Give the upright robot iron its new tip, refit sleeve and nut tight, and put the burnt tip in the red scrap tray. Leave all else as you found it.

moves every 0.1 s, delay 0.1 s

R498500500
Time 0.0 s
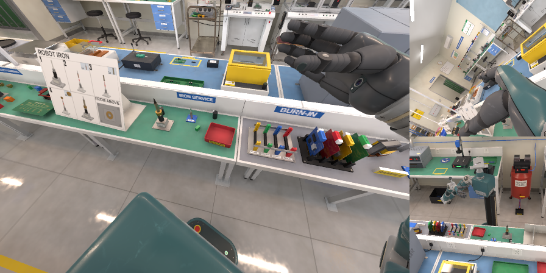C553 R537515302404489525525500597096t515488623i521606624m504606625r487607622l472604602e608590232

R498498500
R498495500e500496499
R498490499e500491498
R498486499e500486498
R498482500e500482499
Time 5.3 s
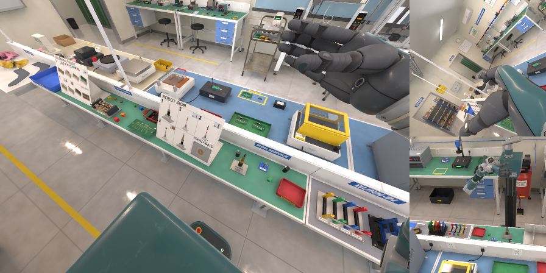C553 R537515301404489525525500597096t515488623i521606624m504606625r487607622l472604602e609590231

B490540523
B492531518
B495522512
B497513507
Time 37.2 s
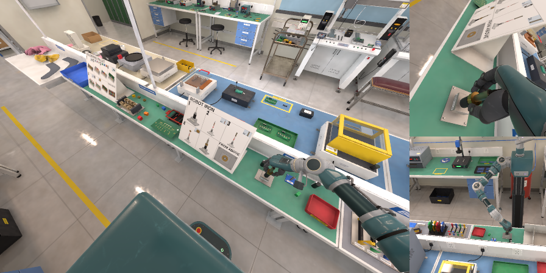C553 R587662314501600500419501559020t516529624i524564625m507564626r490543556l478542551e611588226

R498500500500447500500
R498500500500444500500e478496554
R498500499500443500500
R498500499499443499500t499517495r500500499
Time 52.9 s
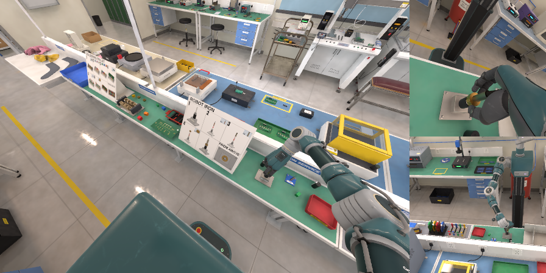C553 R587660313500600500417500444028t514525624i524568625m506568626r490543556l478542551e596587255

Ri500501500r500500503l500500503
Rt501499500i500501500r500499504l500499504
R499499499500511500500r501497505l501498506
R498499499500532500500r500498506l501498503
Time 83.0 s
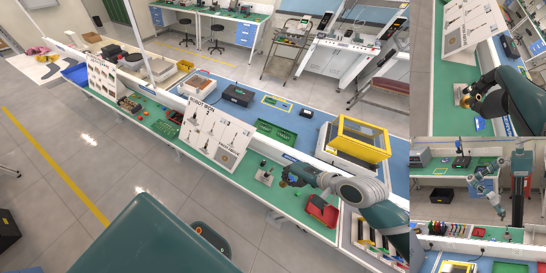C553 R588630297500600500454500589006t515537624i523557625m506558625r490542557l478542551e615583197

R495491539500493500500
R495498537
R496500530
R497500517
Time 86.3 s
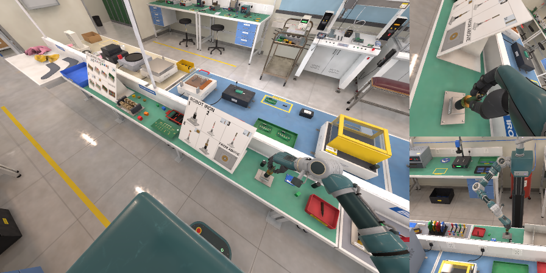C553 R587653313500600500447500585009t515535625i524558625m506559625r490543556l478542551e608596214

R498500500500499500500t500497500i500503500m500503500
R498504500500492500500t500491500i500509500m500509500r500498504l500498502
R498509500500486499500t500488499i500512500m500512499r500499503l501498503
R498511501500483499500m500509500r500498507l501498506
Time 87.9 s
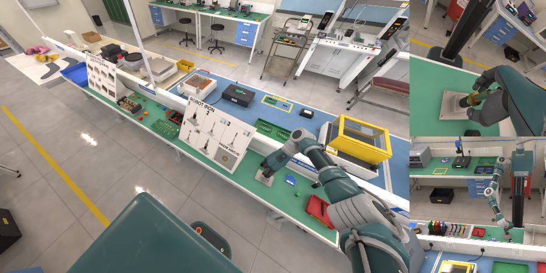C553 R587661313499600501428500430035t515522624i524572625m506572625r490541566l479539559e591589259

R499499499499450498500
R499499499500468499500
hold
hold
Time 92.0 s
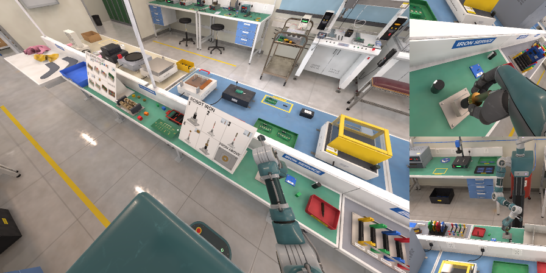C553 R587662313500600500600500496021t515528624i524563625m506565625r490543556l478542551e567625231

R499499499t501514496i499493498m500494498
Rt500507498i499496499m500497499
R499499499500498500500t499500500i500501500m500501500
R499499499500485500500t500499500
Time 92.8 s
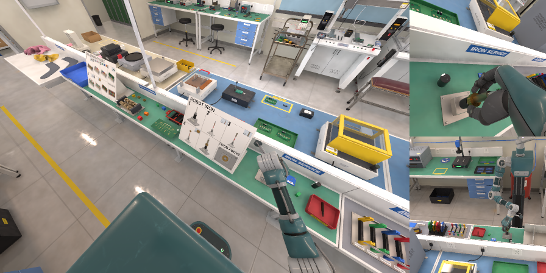C553 R587662313501600499588500548027t516525624i524566625m506568625r490543556l478542551e581622218

R496500500501442500500e547470469
R496499500501443500500i500503500m500501500r500500503l500498504
R497499499500446501500r500499504l500499503
R497500499500449501500r500498507l501498506
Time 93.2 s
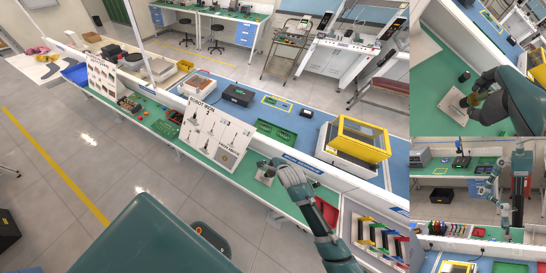C553 R587662314501600498515501599031t515523624i524570625m506569625r490542559l478540554e598609209

R498499499501453501500m500501500r500499504l501499504
R498498499501455501500r500501503l500500503e525466515
R499498499501456501500r500500502l500500502e521467523
R501498500501456501500r500500502
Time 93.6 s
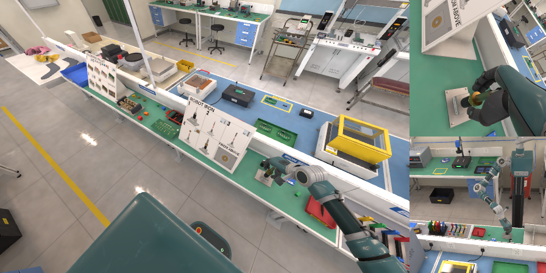C553 R587662313501600499451502587032t515523624i524570625m506570625r490542563l478540558e609595216

R500498500501455502500
R498498501501451502500r500499501l501500501
R497499501501446501500r500499501
R497499501501443500500
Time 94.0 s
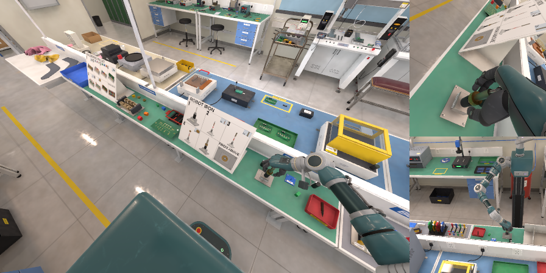C553 R587662314500600500406500534032t515523624i524570625m506570625r490541565l479539559e606594231

R498499500500443500500r500500501e481488557
R498498500500443500500
R499498500500443500500
R498499499500444499500
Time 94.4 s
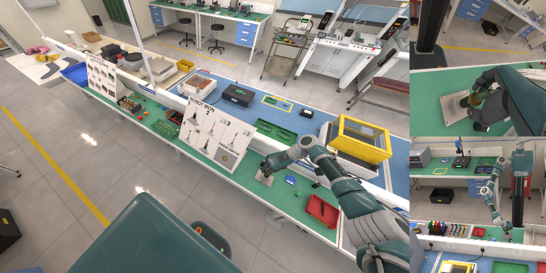C553 R587662313499600501412500452032t515523624i524570625m506570625r490541566l479539559e596589253

R499499499500444499500
R499499499499443499500e478488530
R499499500499447499500
R499499500500466499500
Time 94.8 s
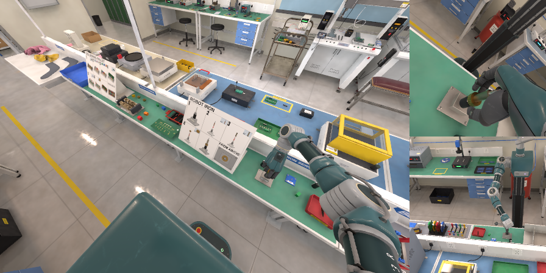C553 R587661313500600500465500406032t515523624i524570625m506570625r490541566l479539559e589585264

R499500499500487500500
hold
hold
Rt500503500i500498500m500498500
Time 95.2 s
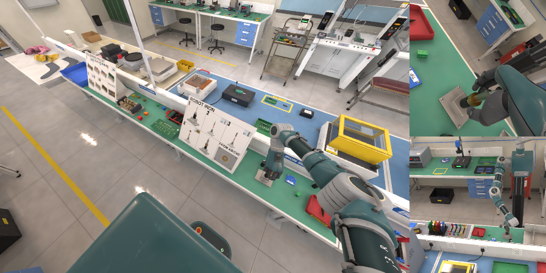C553 R587661313500600500485500401032t515523624i524570625m506570625r490541566l479539559e589584265

Rt500505500i500496500m500496500
Ri500496500
Rt500504500i500496500m500496500
Rt500499500i500496500m500496500
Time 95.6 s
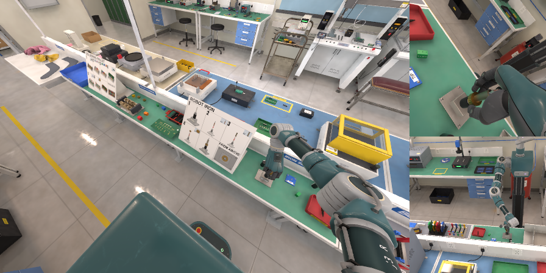C553 R587661313500600500485500401024t515527625i524566625m506566625r490541566l479539559e589584264

Rt500499500i500496500m500499500
Rt500507498i499498499m500498499r500500499
Rt501514496i499496498m500495498r500500497l500500497
R498499500500504500500t502519495i499493498m500493497
R498499499500523500500r500500497l501500497
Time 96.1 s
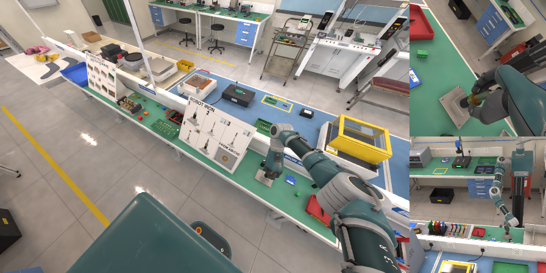C553 R587661313500600500479500402020t515530624i524565625m506565625r490540563l479539557e588584264

R498499499500544500500t501516496i499492498m500492497r500500497l501501498
R498499498500554500500i498491497l501501498e513507483
R498499499500556500500r500500497l500500498
R498499499500556500500t502516495l500500498
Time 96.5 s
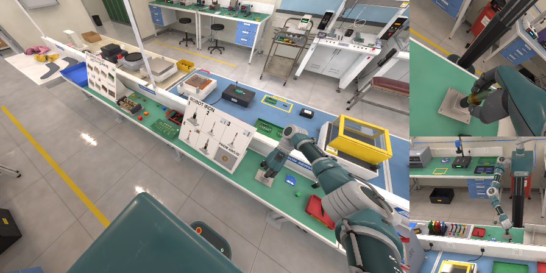C553 R587662313500600500422500438020t514529624i524564625m506565625r490540561l479540555e594588257

R498499499500556500500i499493498r500501497l500500498e526512455
R498500500500557500500
R498500500500557500500r500501498l500501498
R498499499501556500500e519507446
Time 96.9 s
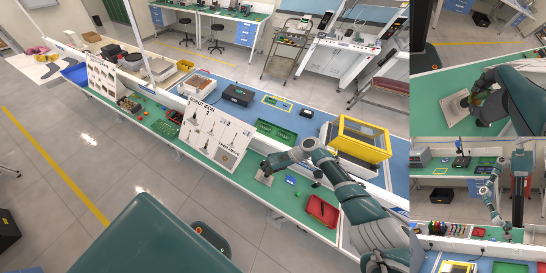C553 R587662314501600499404501527020t514529624i524564625m506565625r490541558l478541552e604593236

R498499499501555500500r500501498
R498500500501550500500
R498500500500544500500
R498500500500541500500
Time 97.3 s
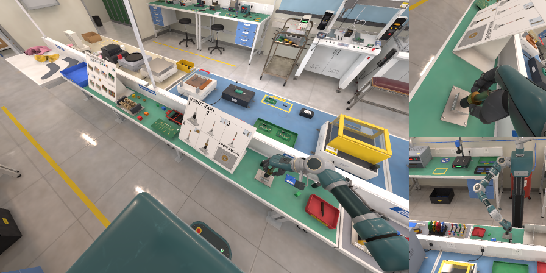C553 R587662314500600499438501579020t514530624i524564625m506565625r490542556l478541551e609593219

R498500500500539500500e498506479
R498499500500538500500
R497500500500539500500
R497500500500543500500
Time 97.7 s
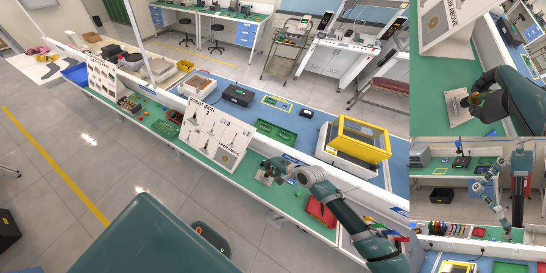C553 R587662313500600499491501600020t514529624i524564625m506565625r490542556l478541551e607598211

R498499500500546500500t504516495r499501500l500501499
R499499500500551500500
R499499501500555499500
R499499501499557499500
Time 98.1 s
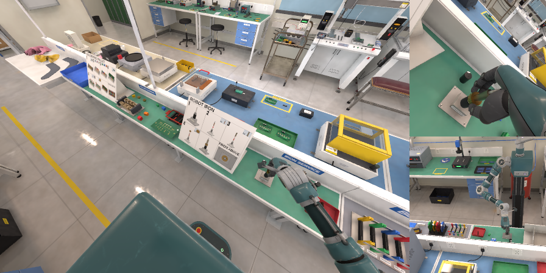C553 R587662314499600501568500574020t515529624i524564625m506565625r489543556l478542551e594613213

R499499501499557499500e459526537
R499499501499557500500
R500499500499556500500
R499499500498539500500
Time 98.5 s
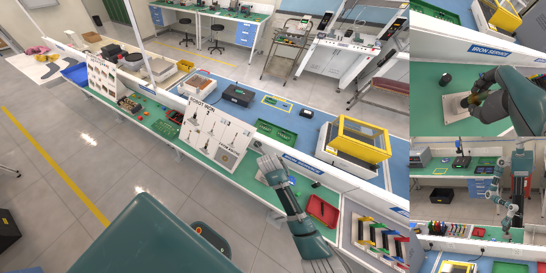C553 R587662313499600502600501503020t515529624i524563625m506565625r489543556l478542550e577622228

R498499500498516499500
hold
hold
R499499500t503515496i499494498m499494498
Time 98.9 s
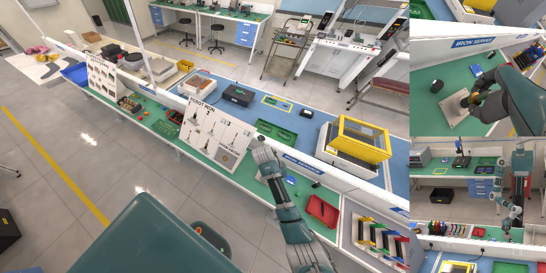C553 R587662313500600501600500496020t515529624i524563625m506565625r489543556l478542550e573622232

R499499500499495500500t501506498i499498499m500498499e508497498
R499499500500475500500t499500500i500501500m500501500
R499499499500455500500t500499500i500501500
R499499498500446500500t500499500i500502500m500502500e541483460
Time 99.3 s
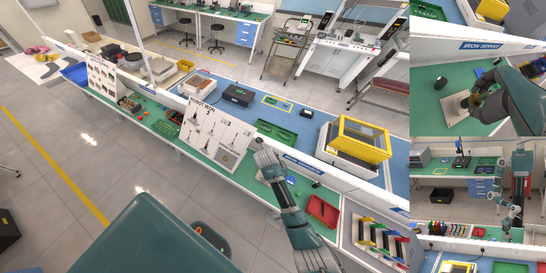C553 R587662314500600500595500530023t515527624i524564625m506566625r489543556l478542550e581620224

R498500498500443500500t499499500i500503500m500503500
R498500499500443500500t499497500i500504500m500504500
R497500499500443500500m500502500
R497500499500445501500m500501500r500499502l500499501e538462486
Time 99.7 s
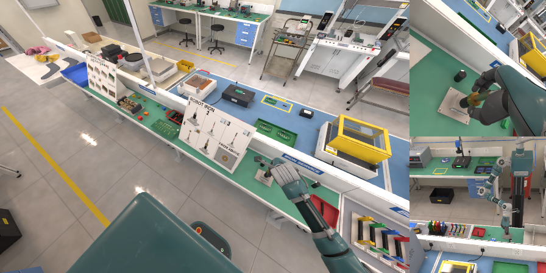C553 R587662314501600499542501591030t515524624i524568625m506569625r489543556l478542550e598609212

R497500499501447501500t500499500i500502501r500500504l501498505e539454499
R499500499501454501500m500501501r500499504l500498504e536449510
R501499499500461501500r501497504l501498506e528454517
R501499499500465501500r501498504
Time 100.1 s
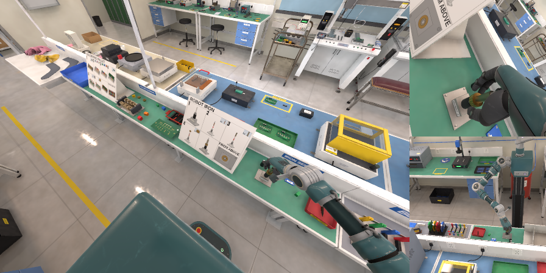C553 R586662314501600499475501597032t514523624i524570626m506570625r490541561l478540555e612590215

R500499499500466501500r500499505l501500504
R500499499500465500500l501500502
R499499500501464500500
R498499500501459501500r500500501l500500501
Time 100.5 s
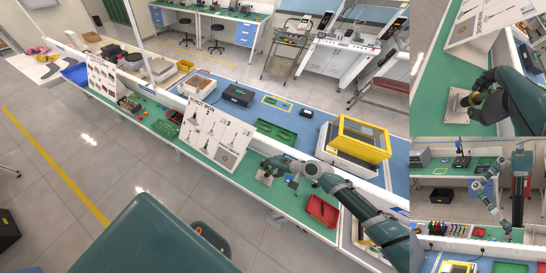C553 R587662313501600500431501572032t514523624i524570626m506570626r490540565l479539559e612587222

R498499500500452501500
R498499501500446500500e483500550
R498499501500443500500
R499499500500443499500
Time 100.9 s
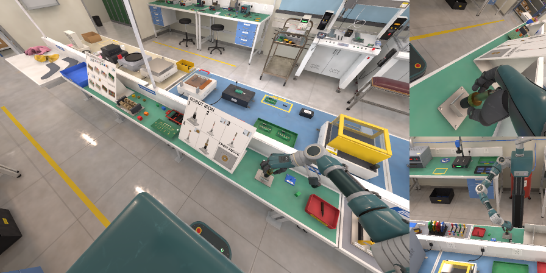C553 R587662314499600501400499505032t514523624i524570626m506570626r490540566l479539560e605588240

R499499499500443499500e471491555
R499499499499443499500e469485552
R499499499499444498500
R500499499500444498500
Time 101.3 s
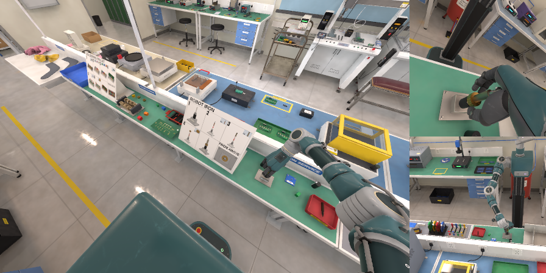C553 R586662313499600501429500429032t514523624i524570626m506570626r490540566l479539560e594583260

R500499499500443499500
R500499499499453499500e486491517
R500499499499475498500
hold
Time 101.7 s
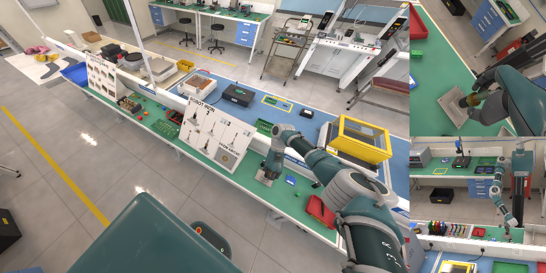C553 R587661313499600500485500401032t514523624i524570626m506570626r490540566l479539560e590580266

hold
hold
hold
Rt501502500i500496500m500497500
Rt501505500i500494500m500494500
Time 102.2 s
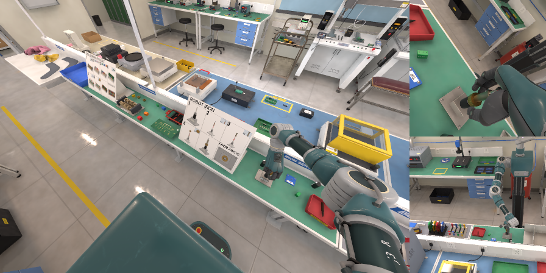C553 R587662313500600500485500401031t515524624i524569626m506570626r490540566l479539560e589580266

Ri500493500
Rt500505500m500495500
Rt500502499i500498499m500498499
Rt501509498i499495498m500495498r500500498l500500498
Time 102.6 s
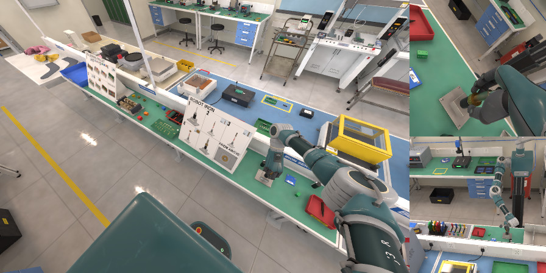C553 R587662313500600500485500401023t515527624i524564626m506565626r490540566l479539560e589580266

Rt501515495i499492497m500493496r500500497l501500497
Rt501518495i498492498m500492497
R498499499500503500500i498491498m500491497r500500497l501501497
R498499499500521500500t502517495r500500497
R498500499500542500500l500500498
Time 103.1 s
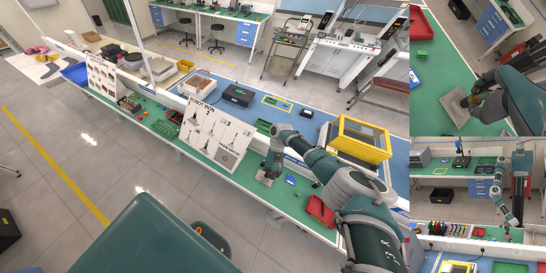C553 R587662313500600500473500404020t515529624i524563626m507564625r490540562l479540556e589581265

R498500499500554500500r500500497l500500498
R498500499500556500500e521507474
R498500499500556500500r500501497l500501498
R498500500500556500500
